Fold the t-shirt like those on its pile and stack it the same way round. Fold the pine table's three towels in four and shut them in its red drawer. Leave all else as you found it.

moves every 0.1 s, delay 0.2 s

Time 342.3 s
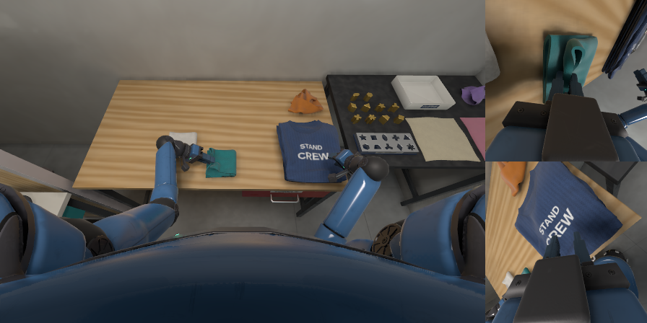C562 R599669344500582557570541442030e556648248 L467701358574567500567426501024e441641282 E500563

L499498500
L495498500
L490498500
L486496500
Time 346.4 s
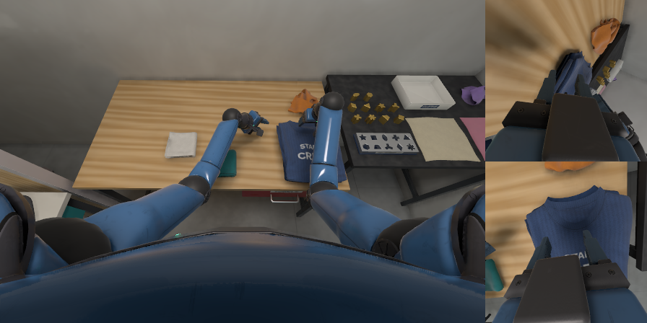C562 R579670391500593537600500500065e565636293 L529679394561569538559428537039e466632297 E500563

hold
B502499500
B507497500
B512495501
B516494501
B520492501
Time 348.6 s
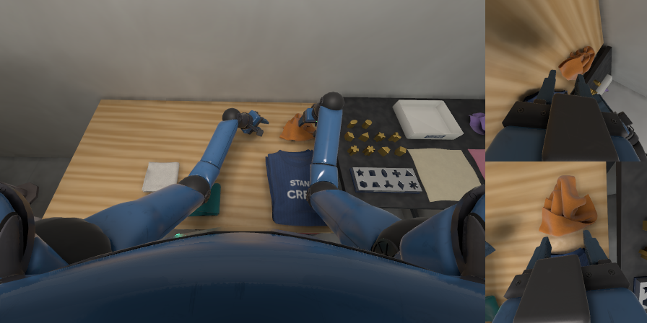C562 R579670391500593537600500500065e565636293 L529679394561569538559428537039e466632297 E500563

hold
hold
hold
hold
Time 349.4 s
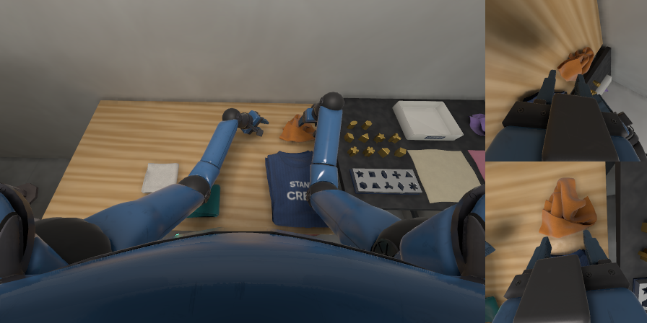C562 R579670391500593537600500500065e565636293 L529679394561569538559428537039e466632297 E500563

R499499499 L498498499502501501500
R498500500499499499497 L496497498504503502500
R497500500498498499500 L494497496506505503500
R495500501498498499500 L492496495508506504500
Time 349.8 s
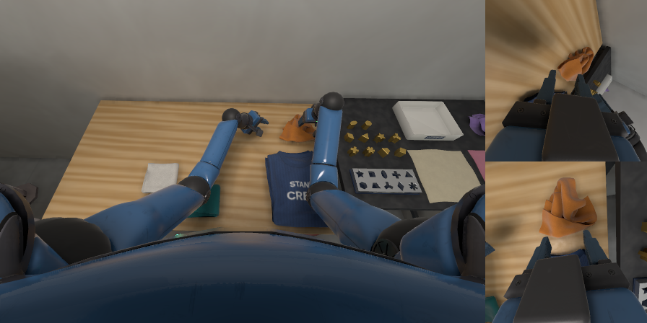C562 R579670391500593536600499501065e565636293 L528678394561569539561428533039e466633296 E500563

R494500500497498498500 L489493495510507505500
R493500500497497498500 L487492494512508506500
R493500501497497498500 L487492493512508506500
R493500501497498498500 L487492493512508506500
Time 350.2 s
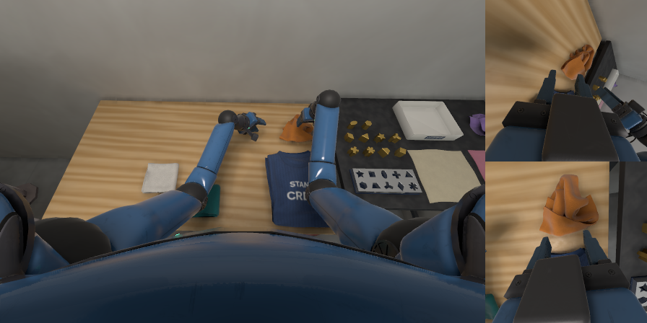C562 R576670391501595533600497504065e564635295 L524675392560567543569429515039e463636291 E500563

R493500500497498498490 L487492493512509506500
R493500500496497498487 L486492493512509506500
R492500501496497498500 L486492493512509506500
R492501501497497498496 L485491493512508505500
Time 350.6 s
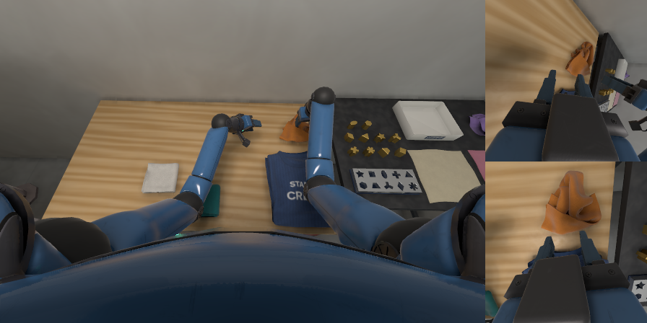C562 R573671391503596528599494509049e562633298 L518672389560565547576435493039e460640285 E500563

R492501501497497498500 L485490493512508505500
R492500501497497498500 L485491492512509506500
R492500501497497498500 L485491492512509506500
R491502501497498499497 L485490492512508506503
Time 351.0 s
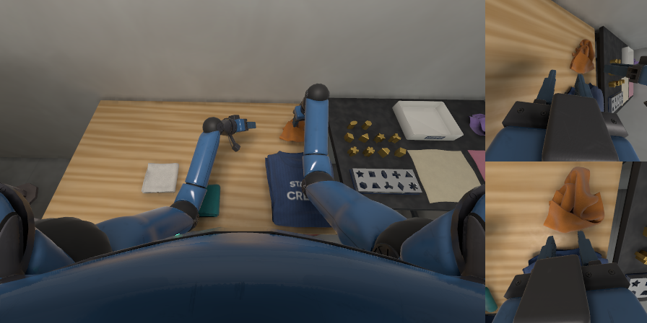C562 R569671392505597523599491514045e561631301 L510667385561560551579447468039e456643278 E500563

R491502502497498499500 L484490492512508506500
R491501502497497498500 L483490492512509506500
R491502502497497498500 L483489491512509506500
R491503502497497498497 L483489491512508506500
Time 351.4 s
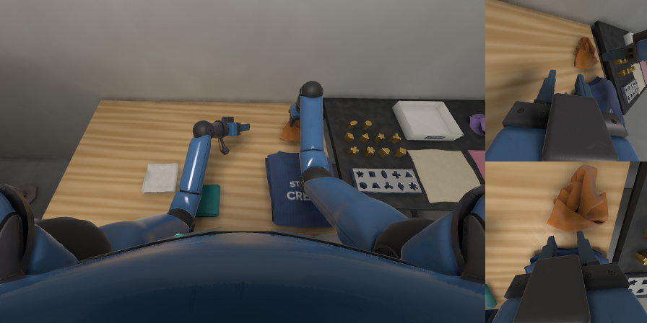C562 R566672393507598519598490518042e559630304 L503663382563557554578460451039e453644273 E500563

R491502502497497498500 L482489491512508505500
R490502502496497498500 L481489491512509505500
R489503502496498498500 L481489491512509506500
R490503502497498498500 L481489491512508506500
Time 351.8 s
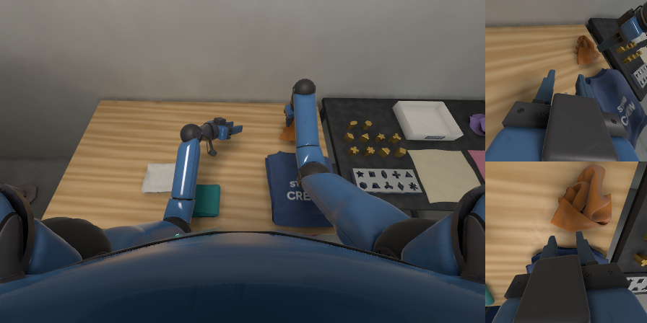C562 R561673394509599513596488523039e557627307 L494658377566551556572480433042e451646268 E500563

R491504502498497498500 L483490491511507505503
R492503502498498499497 L485491492509506505500
R494502502498499499500 L489493494507505504500
R496501501499499499500 L492494496505504502500
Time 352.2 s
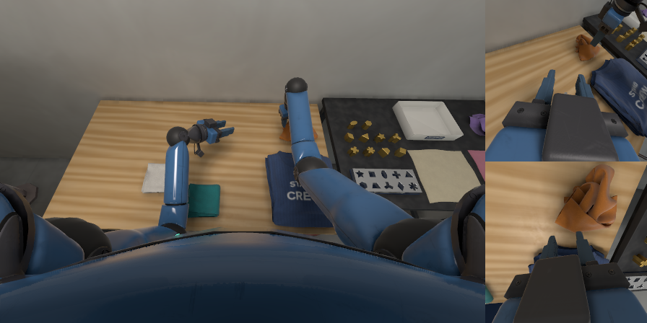C562 R557675395511599510595487527039e554624310 L487654374567548556566495425045e449646263 E500563

hold
hold
hold
hold
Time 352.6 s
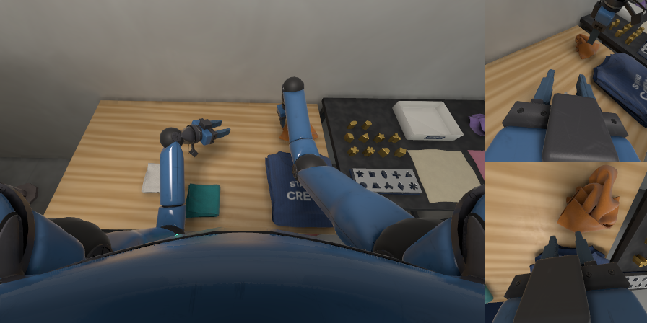C562 R556675395512599509595486528036e553624310 L485652373568547556564500423045e448647263 E500563

hold
R500502500 L500502500
R500509500e500508501 L500509500e500509500
R500517500e500517501 L500517500e500518500
R500520500e500521500 L500521500e500521500
R500518500e500520500 L500518500e500520500
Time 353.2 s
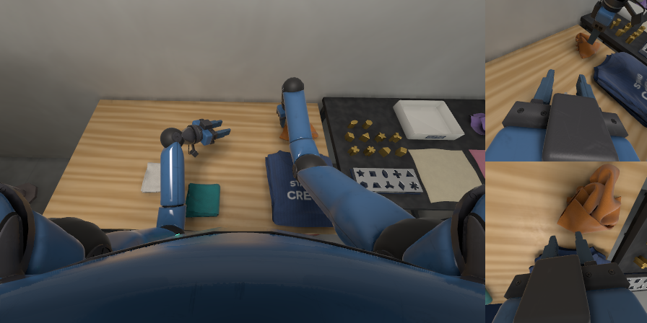C562 R556676395512599509595486528036e554624311 L485653373568547556564500423045e449647263 E500563

R500513500e500515500 L500512500e500515500
hold
L500500499
hold
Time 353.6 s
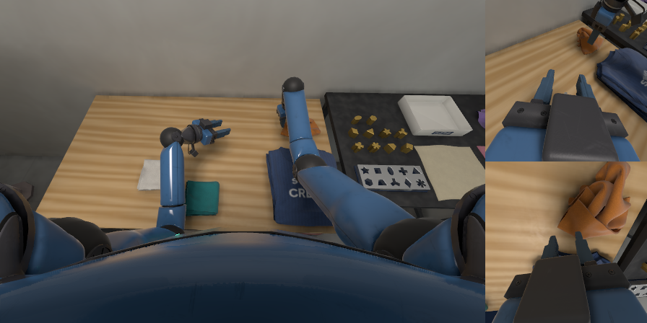C562 R556675395512599509595486528036e554624310 L485652373568547556564500423045e449647263 E500563

hold
hold
R500501500499497500500
R501502499499494500500
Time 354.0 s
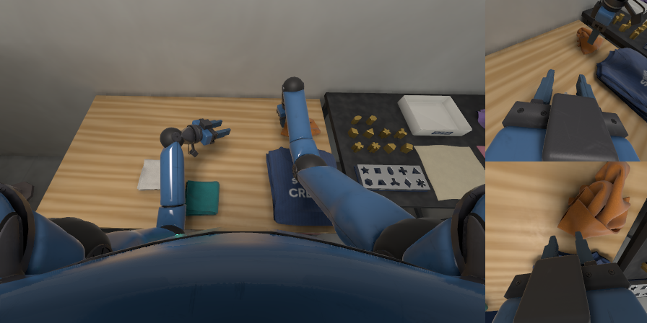C562 R556675395512599509595486528036e554624310 L485653373568547556564500423045e449647263 E500563

R501503499500492500500
R502504499500489500500
R502506499499486499500
R502509499499484499500
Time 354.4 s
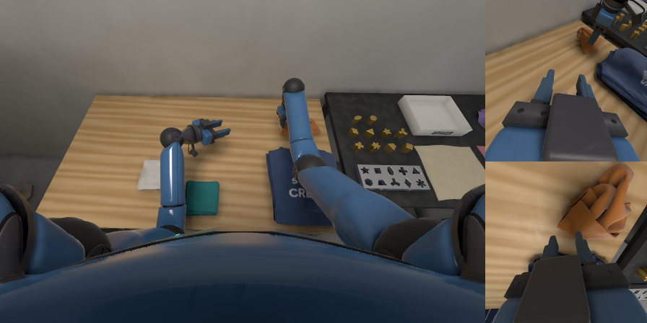C562 R557677395511599510590486542036e554624310 L485653373568547556564500423045e449647263 E500563

R502511499499483499500
R502511499499484499500
R501511499499484499500
R501512499499484500500
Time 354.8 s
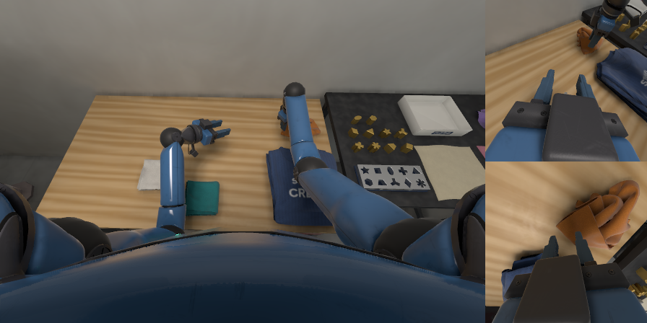C562 R557681395510599510578486561036e555625309 L485653373568547556564500423045e449647263 E500563

R501513500499485500500
R500513500500486499500
R500515500500490499500
R500517500500495500500
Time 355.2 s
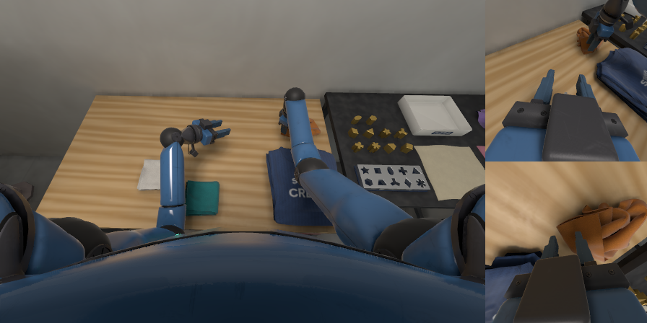C562 R558688395508599511559486579036e555626308 L485653373568547556564500423045e449647263 E500563

R500516500500497500500
R500515499500497500500
R500512500
R500508500500499500500
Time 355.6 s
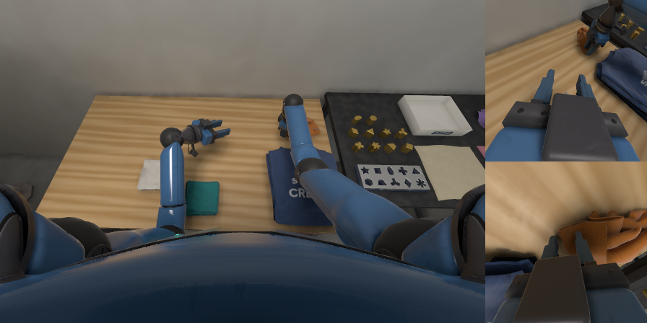C562 R558696394507599511555487582036e555625309 L485653373568547556564500423045e449647263 E500563

hold
hold
hold
hold
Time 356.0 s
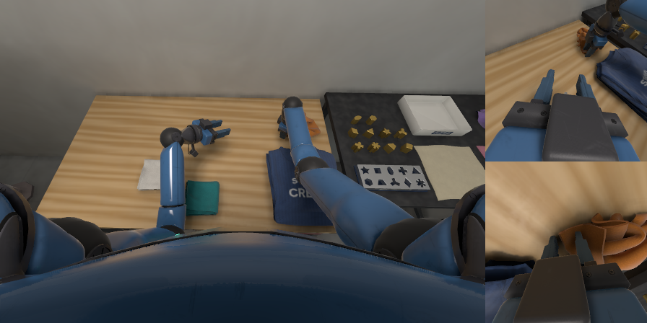C562 R558696395508599512555486583036e555625309 L485653373568547556564500423045e449647263 E500563

hold
R500503499
hold
hold
R500503499500500500492 L500500501
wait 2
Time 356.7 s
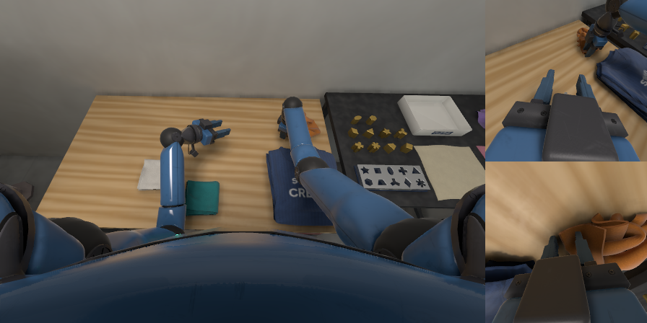C562 R558697395508599512554485583036e555625309 L485653373568547556564500423045e449647263 E500563

R499503499499500501500
R499503499499500501490
hold
hold
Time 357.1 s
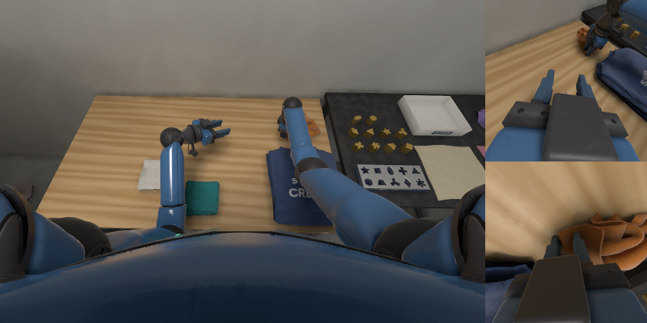C562 R558696395508599513554485583020e555625309 L485653373568547556564500423045e449647263 E500563

hold
R499503498499500501490
hold
R500503498
hold
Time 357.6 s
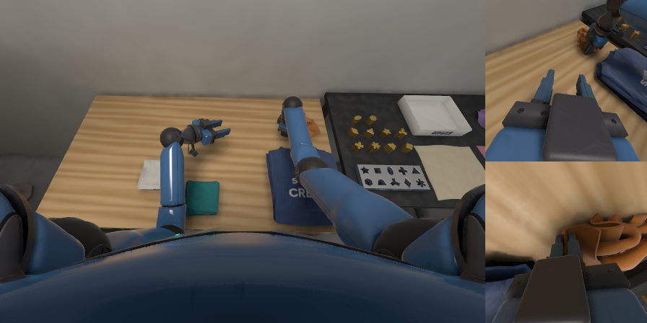C562 R558696395508599512554485583012e555625309 L485653373568547556564500423045e449647263 E500563

R500504498499500500494
R500504498499500500494
hold
R500504498
hold
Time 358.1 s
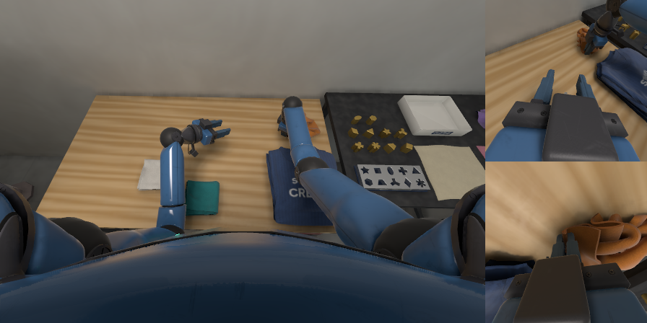C562 R558696395508599512554486583009e555625310 L485653373568547556564500423045e449647263 E500563

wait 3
R500502498 L500499500
R500498498e500494500 L500494500e500494500
R500491499e500486500 L500487501e500486500
R500482499e500481500 L500480501e500481500
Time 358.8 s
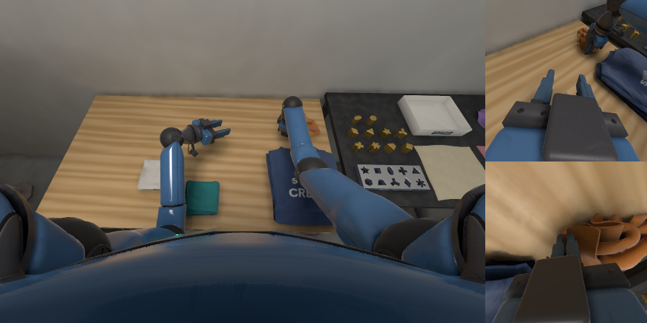C562 R558696395508599512554486583007e555625309 L485652373568547556564500423045e449647263 E500563

R500475499e500480499 L500476499e500480501
R500474499e500480499 L500474499e500480501
R500478500e500480500 L500477500e500480500
R500481500e500480500 L500481500e500480500
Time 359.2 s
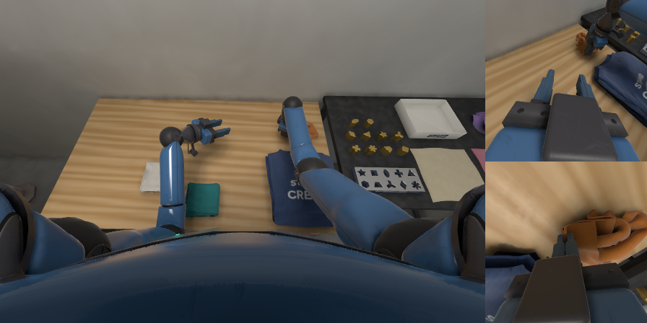C562 R558695395507599512554486583006e555624309 L485651373568547556564500423045e448645263 E500563

R500480500e500480500 L500481500e500480499
R500479500e500480500 L500479500e500480500
R500480500e500480500 L500480499e500480500
R500481500e500480500 L500481499e500480499
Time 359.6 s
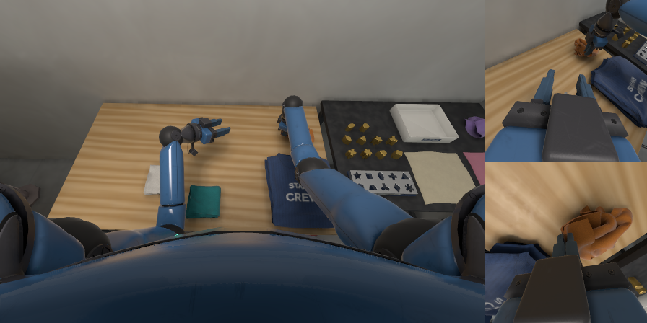C562 R558695394507599511554486583006e555625308 L485651373568547556564500423045e448646263 E500563

R500480499e500480500 L500480500e500480500
R500480499e500480500 L500480500e500480500
R500481500e500480500 L500481500e500480499
R500484500e500479501 L500485500e500480498
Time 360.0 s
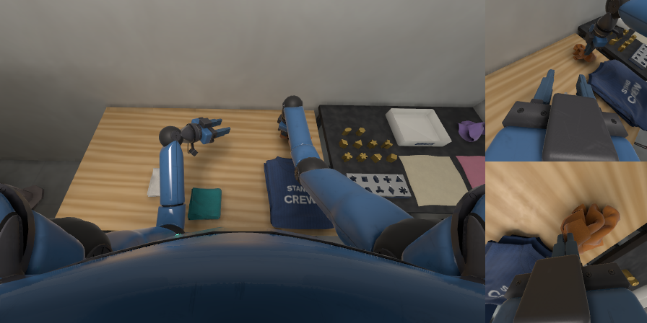C562 R558695395507599511554486583006e555624309 L485651373568547556564500423045e449645264 E500563

R500490500e500484501 L500491500e500485498
hold
hold
hold
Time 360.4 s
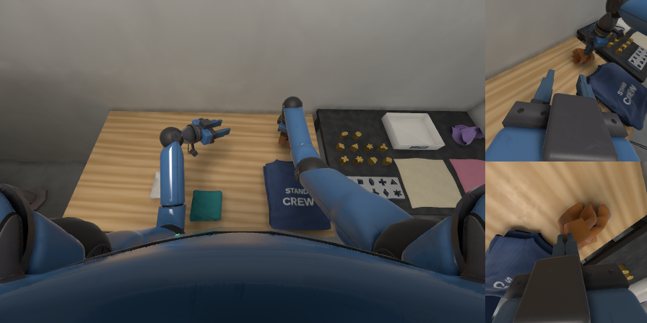C562 R558697395507599511554486583006e555625309 L485653373568547556564500423045e449647263 E500563

hold
hold
L500499499
hold
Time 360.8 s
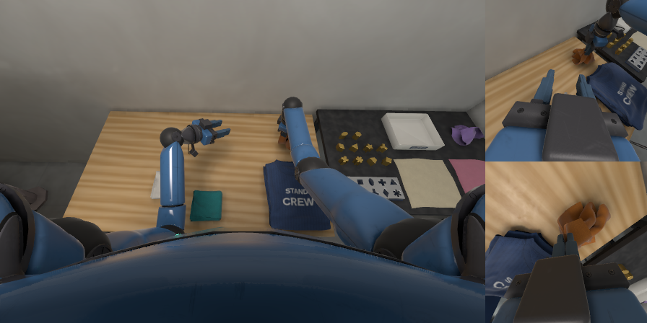C562 R558697394507599511554486583006e555625309 L485653373568547556564500423045e449647263 E500563

hold
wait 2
R498496500501498500500 L498502499501500500500
R496491501501496500500 L496504497
R494486501502493499500 L493506495501500498500
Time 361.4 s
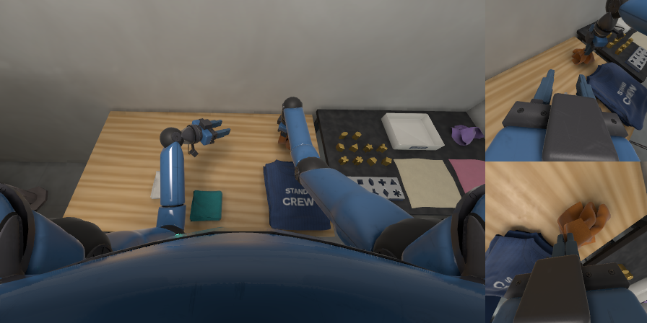C562 R558697394507599512554486583006e555626308 L485653373568547556564500423045e448647262 E500563

R492482502503490499500 L491508494502499497500
R489480501503488499500 L490511494502499498500
R486478502503487499500 L489512494503500498500
R485479502503486498500 L490512493503500497500
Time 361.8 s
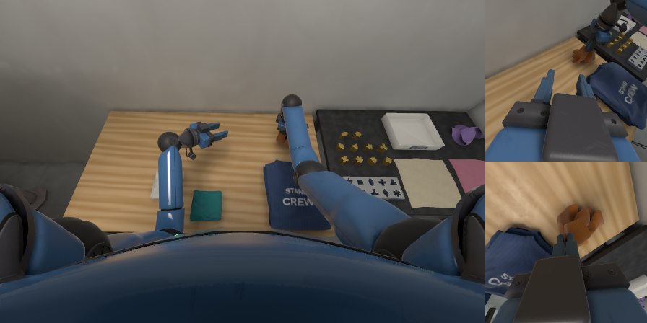C562 R554690395507598516543483589006e554628306 L482656371569543558564500423045e448647258 E500563

R485480502504486498490 L491511493502499497500
R483481501504487499500 L493510493502499497500
R482481500503486499500 L494510493502500498500
R481482500503486499500 L494510493502500498500
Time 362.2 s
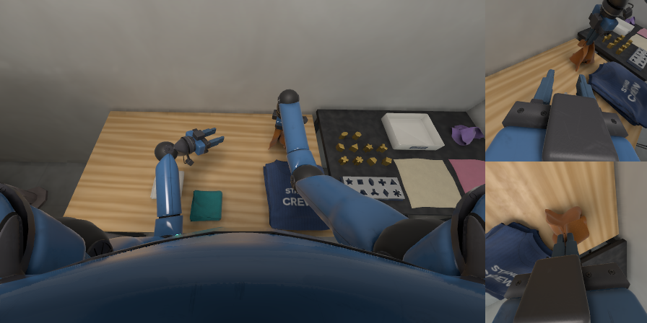C562 R547680396505597524521476595006e552630303 L477662367571538560565500424045e448647254 E500563

R479483499503487499500 L494509493502499498500
R478484499503486499500 L494508493502499498500
R478484499503486499500 L495508493502500498500
R477485498503487499500 L495509493502500498500
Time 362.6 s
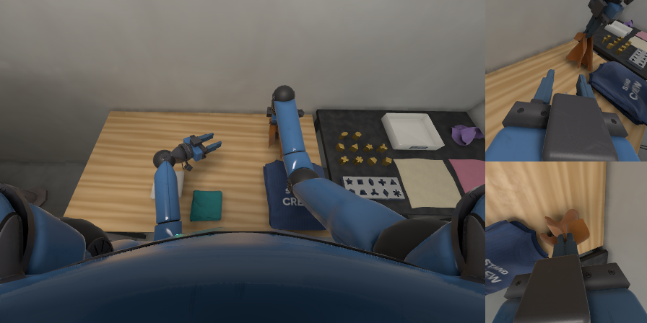C562 R539673396501596528502472596005e549631301 L475666365571534561565501424045e449648250 E500563

R478486497503487499500 L496509493502499498500
R478486497503487499500 L497508494502499498500
R478486497503488499500 L496508494502500498500
R477487495503488499500 L496509494501500498500
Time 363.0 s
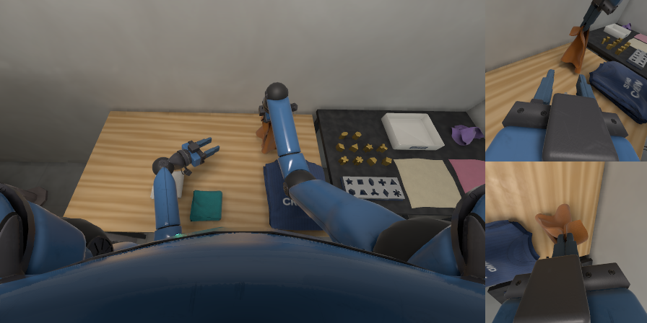C562 R529667395497595532482468593005e546631300 L473670362572530563566501425045e450648247 E500563

R477488494503488499500 L497508494502500497500
R477489493503489499500 L497508494502500497500
R478489492503489499500 L497508494502499498500
R480490492502490500500 L498507495502499498500
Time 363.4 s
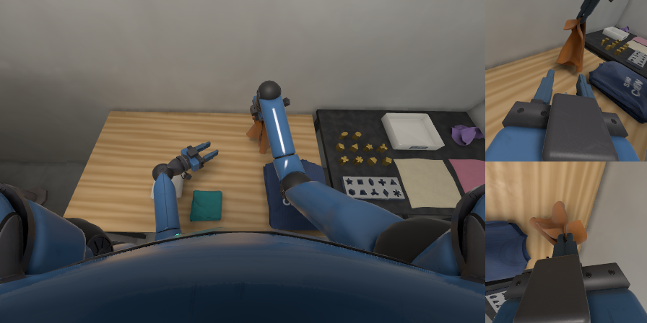C562 R518661393492593536465464586005e543632299 L471674359573525564566500425045e450647246 E500563

R483492493502492500500 L499506496
R486494495501493499500 L499505497501500499500
R490496497501495499500 L499503497
R495497499
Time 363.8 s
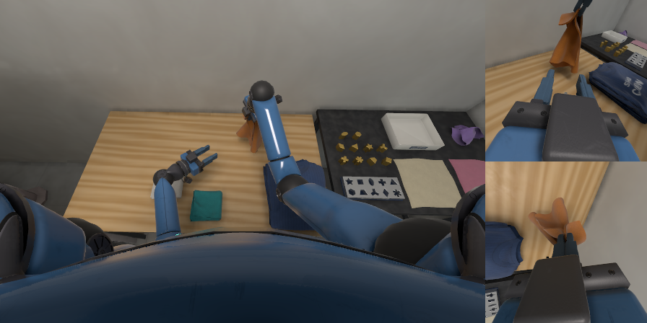C562 R510657390488592537453461580005e540632297 L470677357573522565566500425045e451647245 E500563

R499499499 L500500500
hold
hold
hold
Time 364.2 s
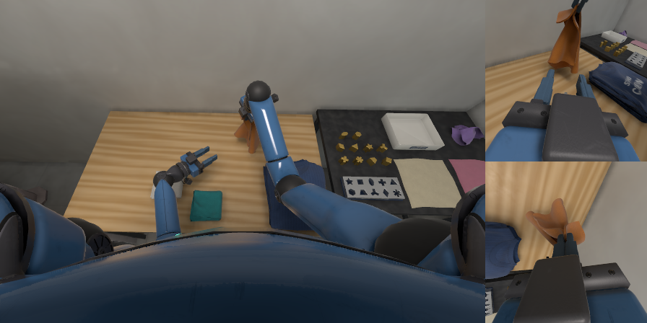C562 R508656389487592538451461578005e540632297 L470677357573521565566500425045e451647244 E500563

R500499500500499500500
hold
hold
hold
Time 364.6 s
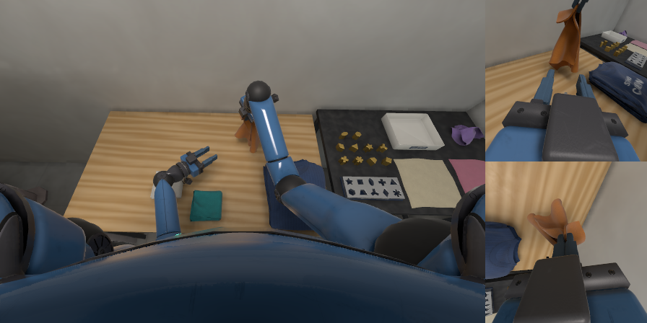C562 R508656389487592538451461578005e540632297 L470677357573521565566500425045e451647244 E500563

hold
hold
hold
hold
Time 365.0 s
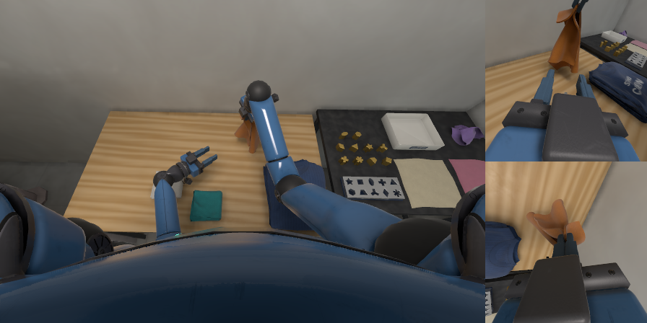C562 R508656389487592538450461578005e540632297 L470677357573521565566500425045e451647244 E500563

hold
hold
hold
hold
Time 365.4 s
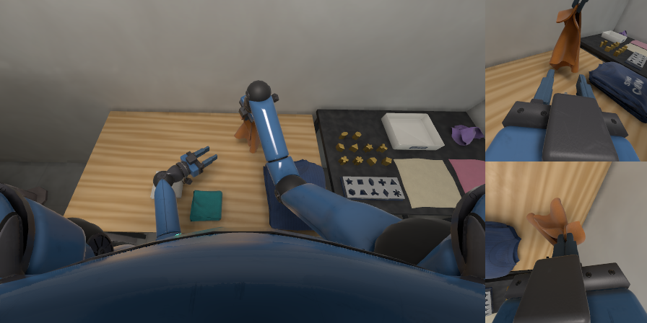C562 R508656389487592538450461578005e540632297 L470677357573521565566500425045e451647244 E500563

hold
hold
hold
hold
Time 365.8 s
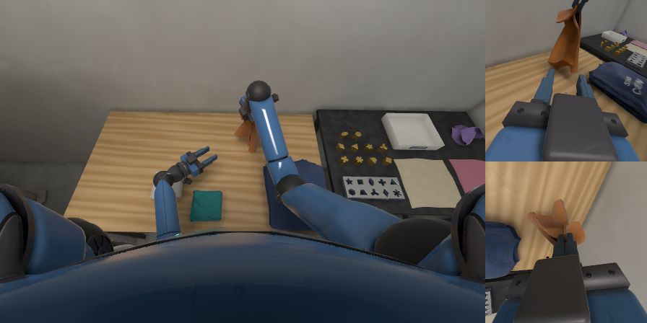C562 R508656389487592538450461578005e540632297 L470677357573521565566500425045e451647244 E500563

hold
hold
hold
hold
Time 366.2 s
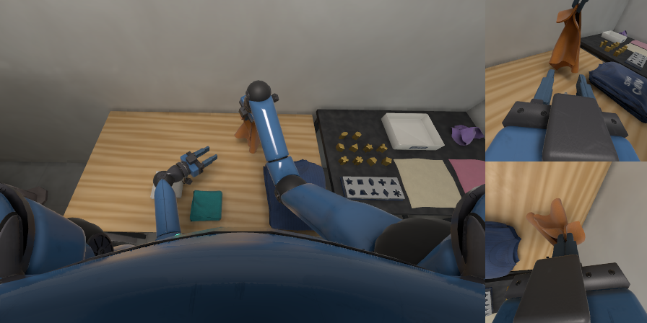C562 R508656389487592538450461578005e540632297 L470677357573521565566500425045e451647244 E500563

hold
hold
hold
hold
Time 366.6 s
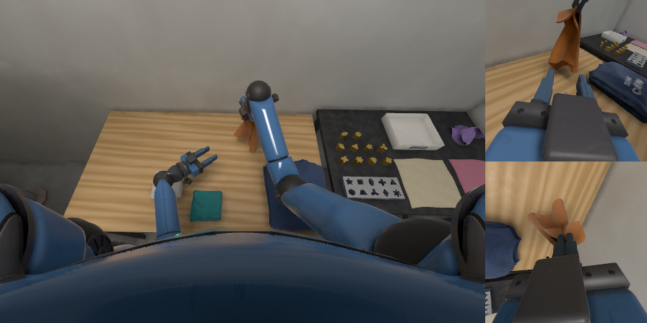C562 R508656389487592538450461578005e540632297 L470677357573521565566500425045e451647244 E500563

hold
hold
hold
hold
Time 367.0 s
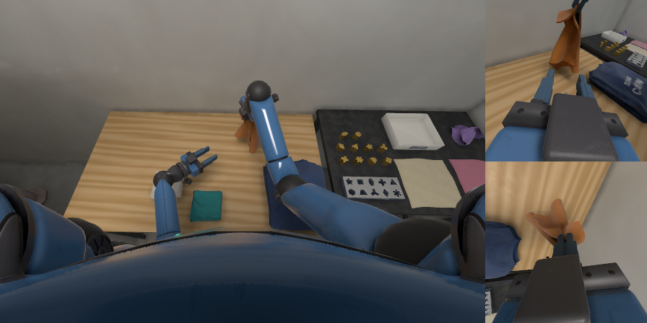C562 R508656389487592538450461578005e540632297 L470677357573521565566500425045e451647244 E500563

hold
hold
hold
hold
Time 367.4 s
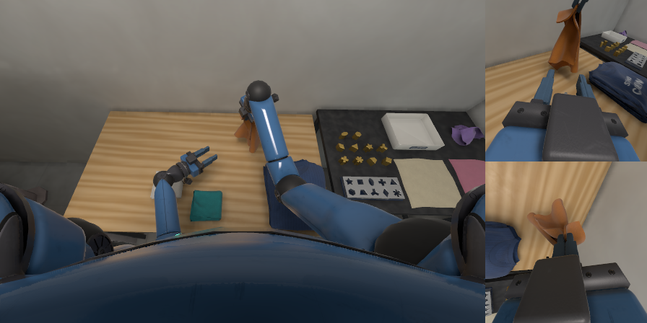C562 R508656389487592538450461578005e540632297 L470677357573521565566500425045e451647244 E500563

hold
hold
hold
hold
hold
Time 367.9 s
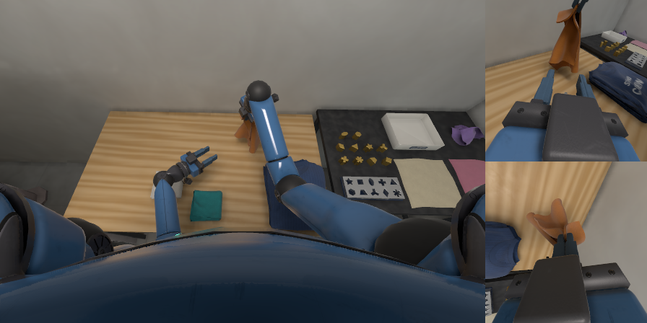C562 R508656389487592538450461578005e540632297 L470677357573521565566500425045e451647244 E500563

hold
hold
hold
hold
hold
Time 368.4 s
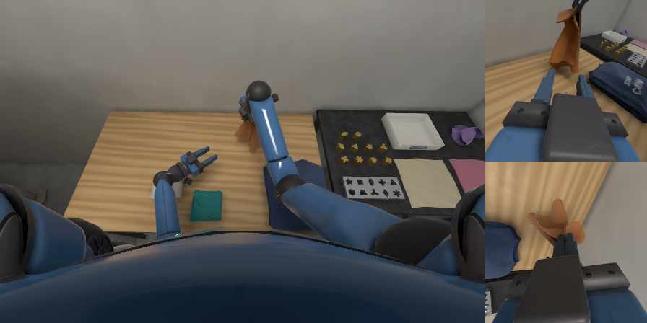C562 R508656389487592538450461578005e540632297 L470677357573521565566500425045e451647244 E500563

hold
L500499501498500498500
L500498502496499496500
L500497503494498495500
L501496505492498493500
L502496507490498491500
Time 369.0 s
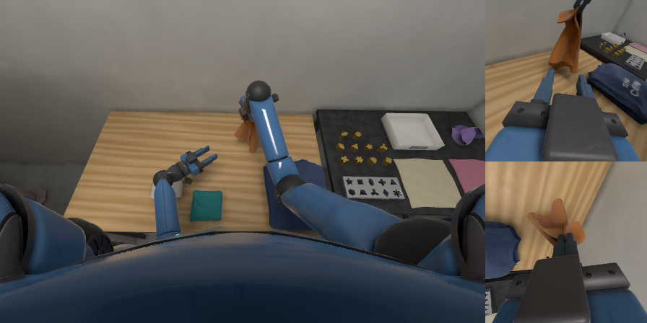C562 R508656389487592538450461578005e540632297 L470677358573521565567495426045e451647245 E500563

L502495507488498490500
L502495508488498490500
L502495508488497490497
L503495508488497490497
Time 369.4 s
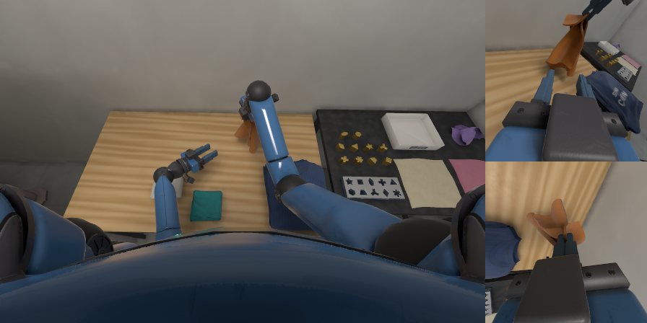C562 R508656389487592538450461578005e540632297 L471675361574521564567471432045e449648248 E500563

L503494508488497490500
L503495508488497489497
L504495508488498489500
L505495509488498490500
